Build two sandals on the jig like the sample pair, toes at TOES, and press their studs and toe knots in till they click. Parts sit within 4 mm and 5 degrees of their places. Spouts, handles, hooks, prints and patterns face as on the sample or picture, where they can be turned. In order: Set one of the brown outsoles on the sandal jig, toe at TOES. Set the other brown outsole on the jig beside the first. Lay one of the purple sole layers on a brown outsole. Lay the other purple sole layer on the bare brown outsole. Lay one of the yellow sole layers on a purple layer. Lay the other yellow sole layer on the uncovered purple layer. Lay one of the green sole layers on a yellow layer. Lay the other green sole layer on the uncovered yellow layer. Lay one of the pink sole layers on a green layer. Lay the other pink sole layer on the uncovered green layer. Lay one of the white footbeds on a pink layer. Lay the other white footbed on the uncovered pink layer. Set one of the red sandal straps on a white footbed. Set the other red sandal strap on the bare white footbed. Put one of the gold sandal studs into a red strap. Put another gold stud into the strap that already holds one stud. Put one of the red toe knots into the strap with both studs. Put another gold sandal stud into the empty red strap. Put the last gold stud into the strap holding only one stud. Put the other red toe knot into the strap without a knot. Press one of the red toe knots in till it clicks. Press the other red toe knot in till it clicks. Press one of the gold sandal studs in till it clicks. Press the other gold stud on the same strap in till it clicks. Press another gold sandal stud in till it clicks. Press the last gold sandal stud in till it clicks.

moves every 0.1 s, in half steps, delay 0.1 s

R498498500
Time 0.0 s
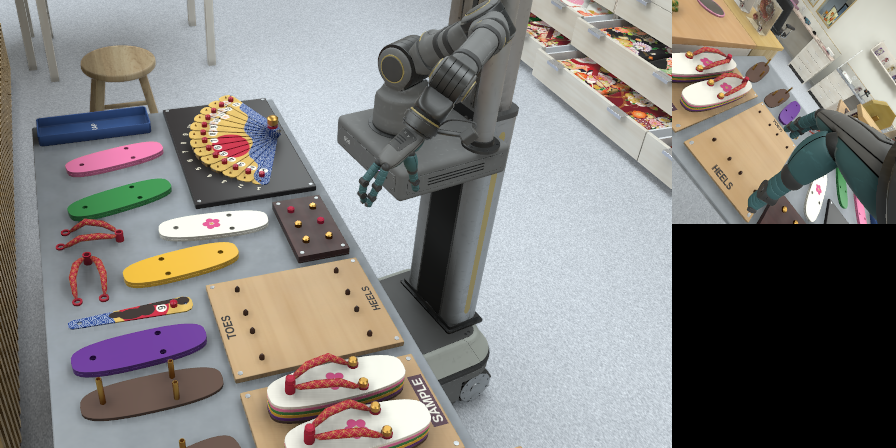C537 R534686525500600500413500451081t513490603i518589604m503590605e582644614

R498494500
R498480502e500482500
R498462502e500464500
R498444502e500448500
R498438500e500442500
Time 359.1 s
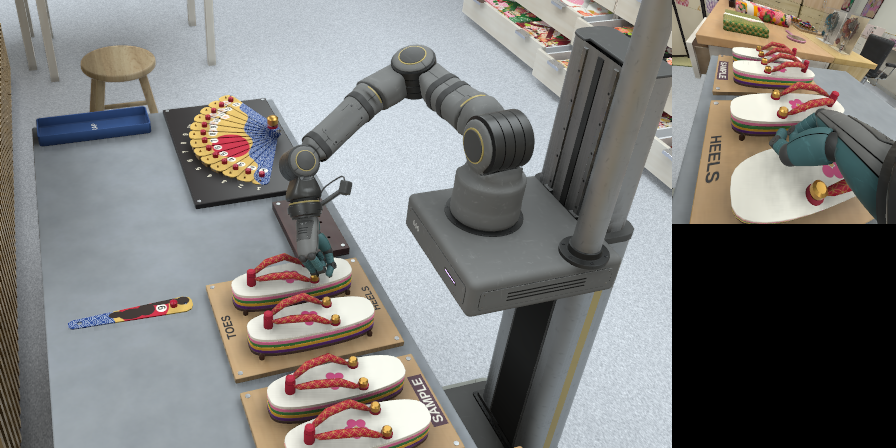C537 R508735526546588490466508406000t529554585i517535554m505533553e547666605

R501486504
R496470515m500502502
R490458528m500501501
R482466548m500500499
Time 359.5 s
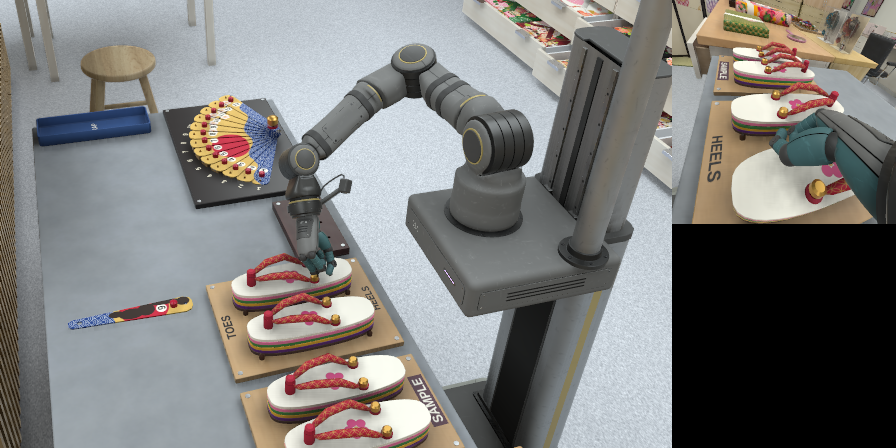C537 R508733527547588491466509406000t529554585i517535554m505535555e548664605

R476482561m500499499
R477504555e512514508
R482516539
R491518522
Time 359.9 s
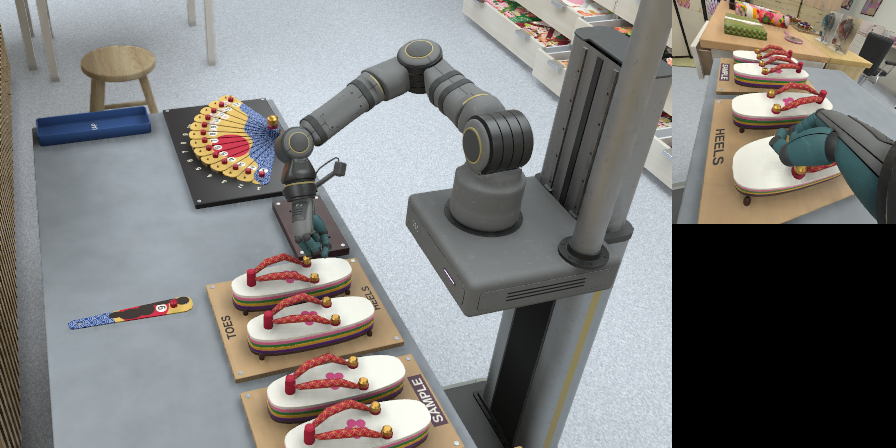C537 R505730536548587491466509406000t529554585i517535554m505534554e551665606

R495512509
hold
hold
hold
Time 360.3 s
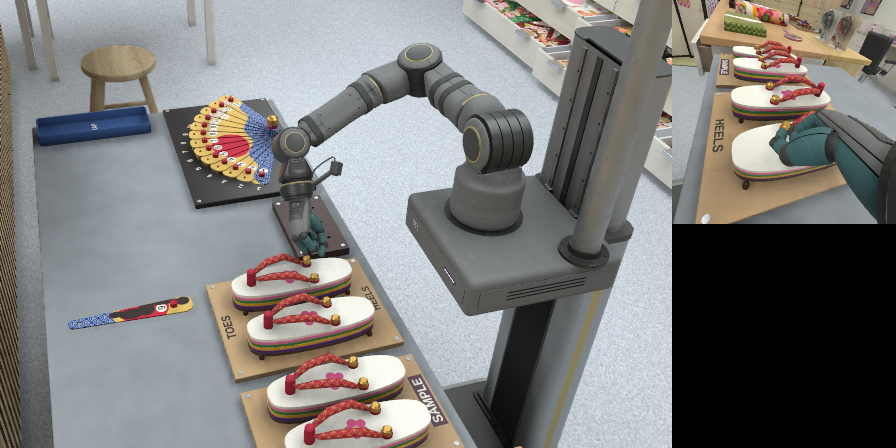C537 R504732537548587491466509406000t529554585i517535554m505534554e551666607

R498506500
R498510502502498500500
R498514502
R498514502
R500514502
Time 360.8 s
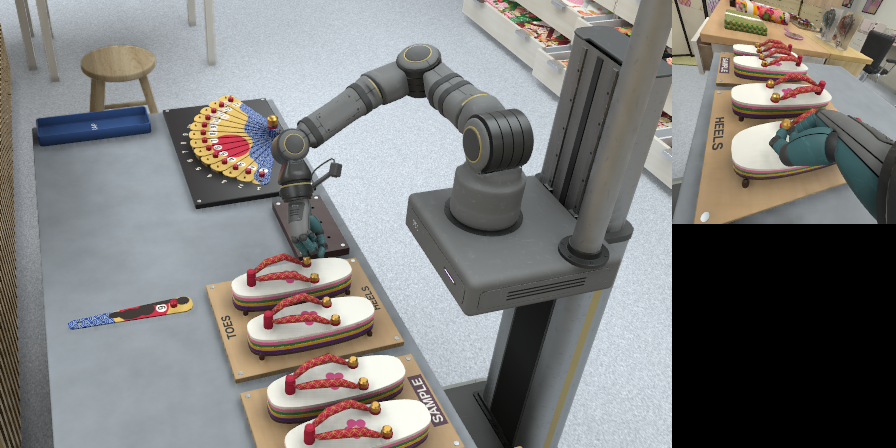C537 R504733538548587492467510406000t529554585i517535554m505534554e550667606

R500518502
R501520504500500500500
R502522502
R502522502m500501501
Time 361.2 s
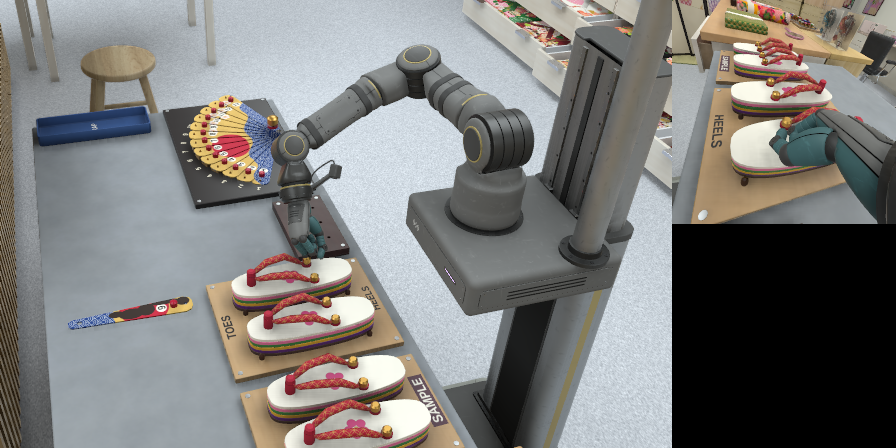C537 R503734538547588492467509406000t529554585i517535554m505533553e550667606

hold
hold
Rm500501502
hold
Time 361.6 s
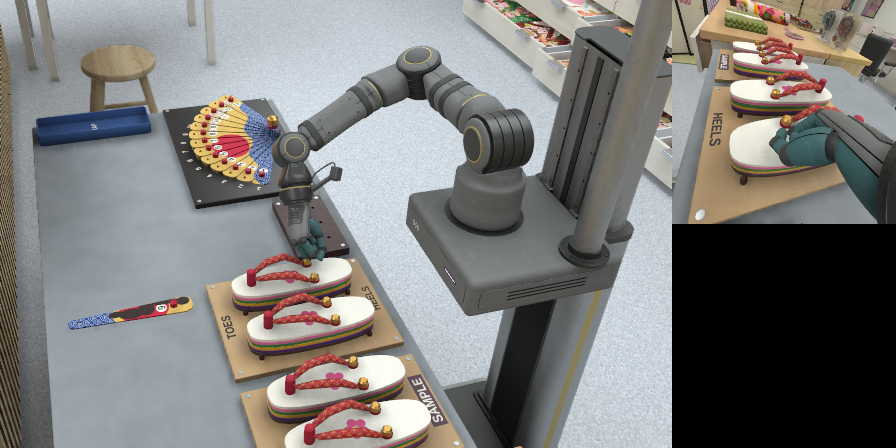C537 R503735538546588491467508406000t529554585i517535554m504533553e550668607

hold
R502496502
R502476502
R502452502504500497500
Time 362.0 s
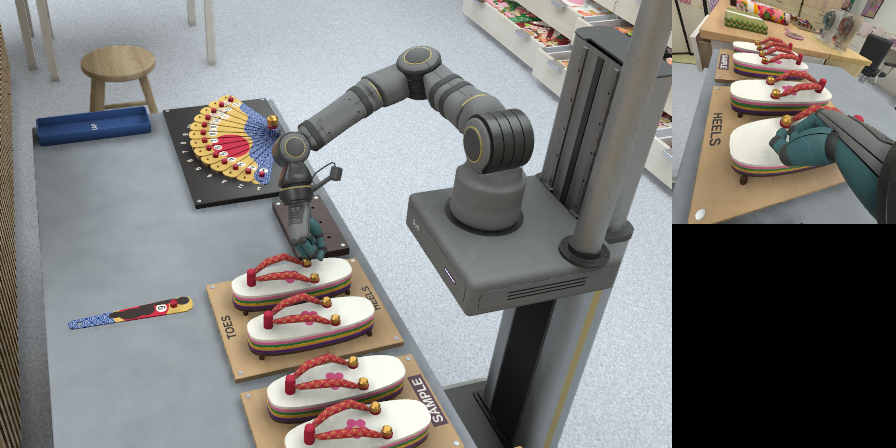C537 R503735538546588492467508406000t529554585i517535554m504534554e551667607

R500428502503500504500e519462505
R501414504503500518500m500500499e536452510
R499408508505500532500e551452514
R500408510507500541500
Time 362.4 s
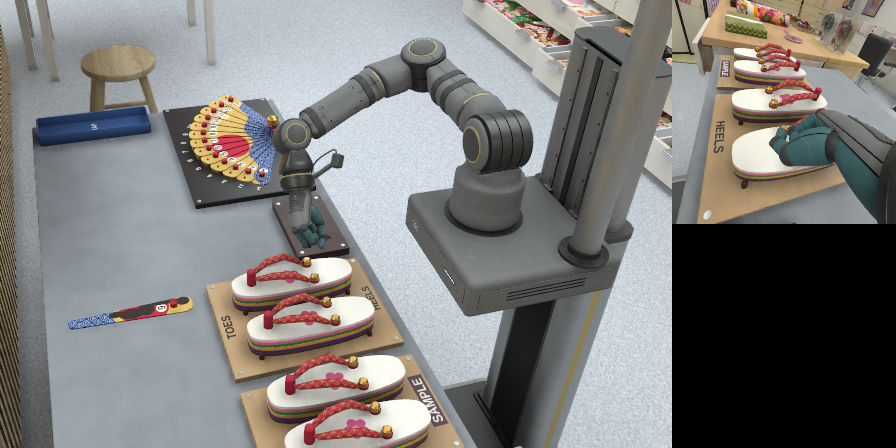C537 R503724539543590493467508406000t529554585i517535554m504534554e555660608

R498410512508500547500
R498412512508500549500
R498416512508500549500
R498424512507500543500
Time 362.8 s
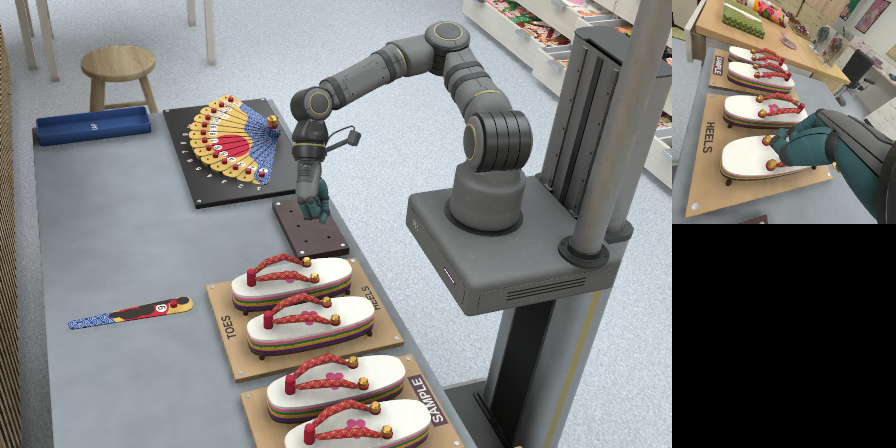C537 R503712540523597496465505406000t529554585i517535554m504534554e563654609

R500438510506500536500
R499460506504500524500
hold
hold
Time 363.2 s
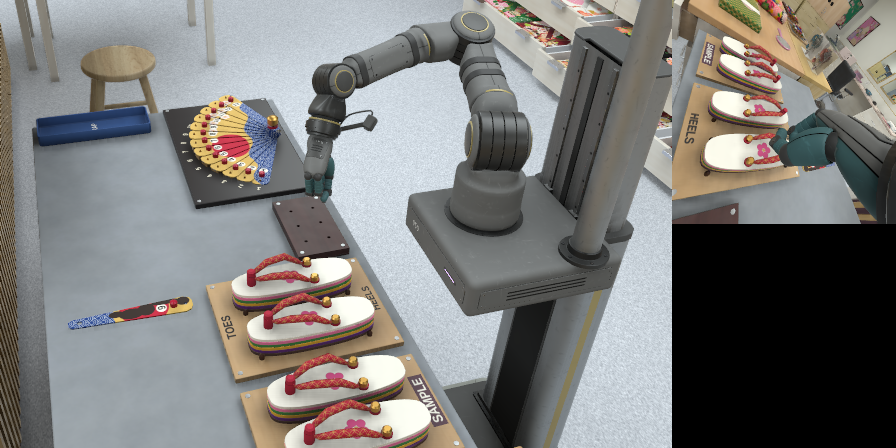C537 R502701542501600500464500407000t529554585i517535554m504534554e574649610

hold
hold
hold
Rt499496506i500496510m500499504
Rt498480515i500500533m500498518
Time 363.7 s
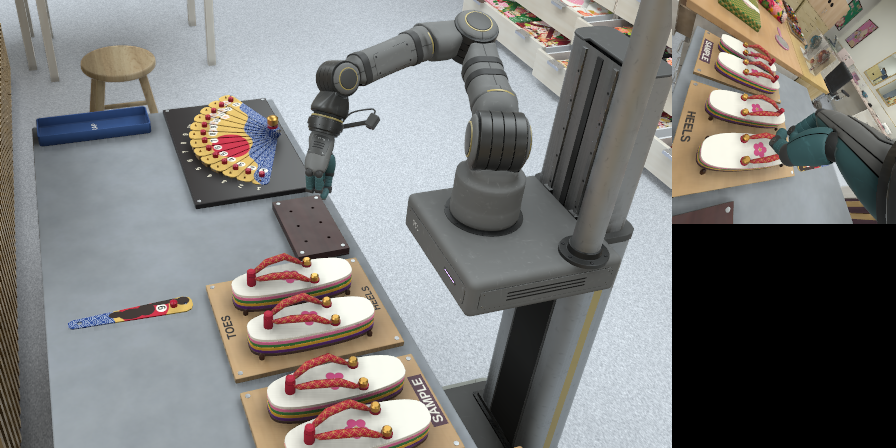C537 R502701542499600500464500407000t529554587i517534556m504534555e574649610

Rt493458520i502525549m500522544
Rt487447513i503555539m499550546
Rt488454503i502553516m499549529
Rt490472497i498529500
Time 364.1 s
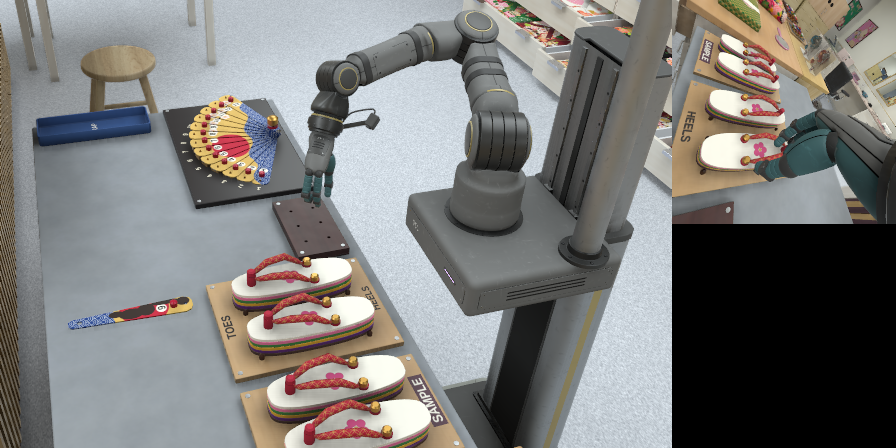C537 R502701542499600500464500407061t518502606i519578607m504572606e574649610

Ri498511497m500517500
hold
hold
Ri500501500
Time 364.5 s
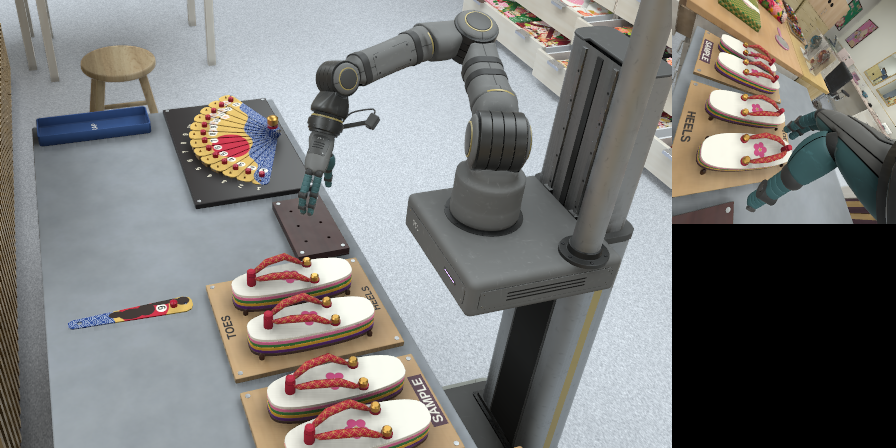C537 R502701542499600500464500407081t513489603i518589604m504589606e574649610

hold
hold
hold
hold
hold
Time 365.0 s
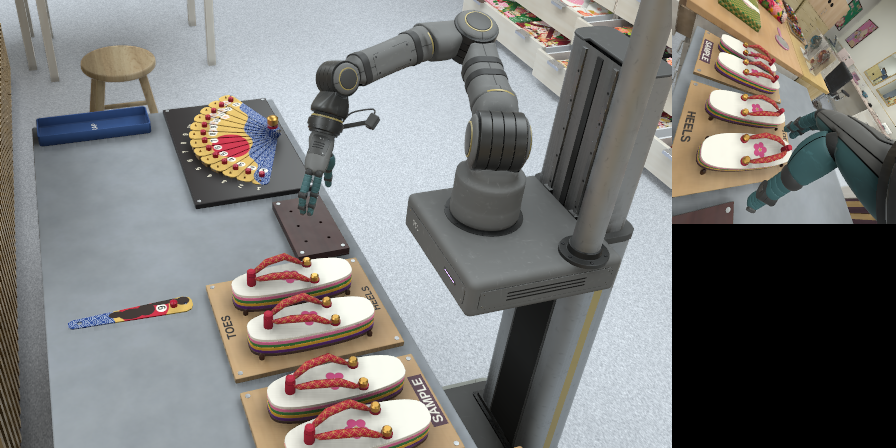C537 R502701542499600500464500407081t513489603i518589604m504589606e574649610

hold
hold
hold
hold
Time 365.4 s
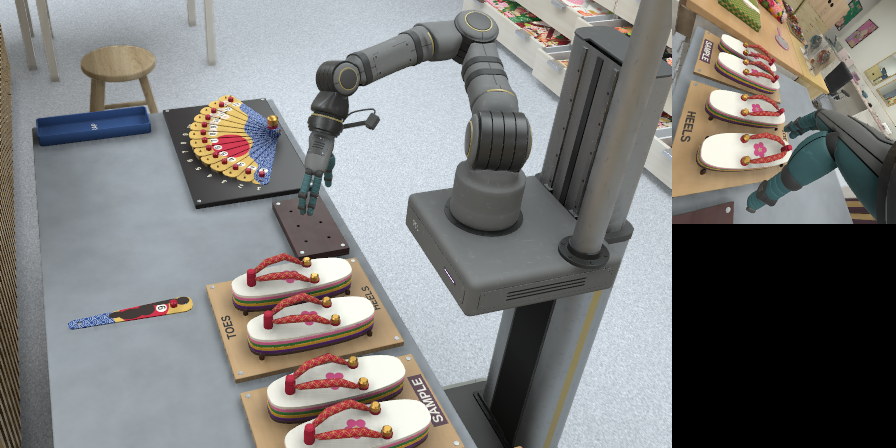C537 R502701542499600500464500407081t513489603i518589604m504589606e574649610

done
